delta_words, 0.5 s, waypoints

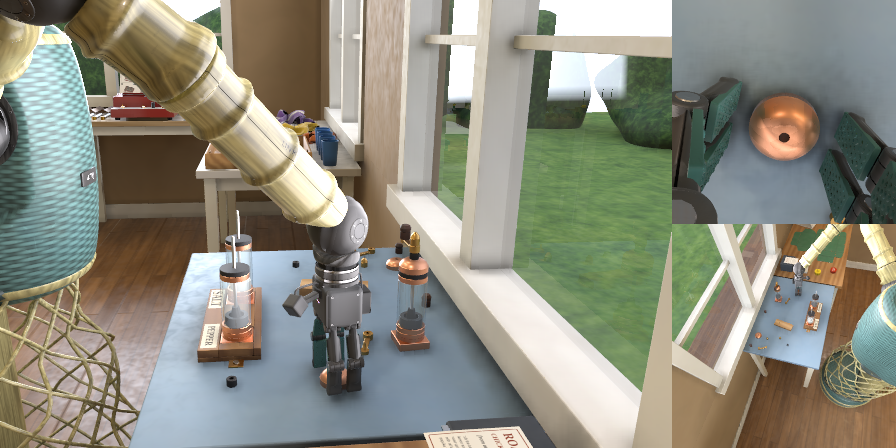R 5 487 815, 0 100 0, -29 0 96, 69. Base. Camera 1310, 0 30 95, 100 -1 0

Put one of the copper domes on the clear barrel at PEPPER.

R down 2 close 40 B500500500
